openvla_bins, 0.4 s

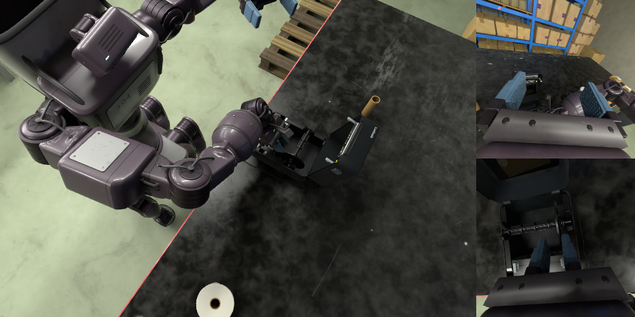R 147 -46 1108, 55 58 60, -51 80 -31, 23. L 87 -352 786, 50 83 -26, -85 42 -30, 94. Camera 1140, 0 -38 -93

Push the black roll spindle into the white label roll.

133 138 135 128 128 128 42 128 128 128 128 128 128 255
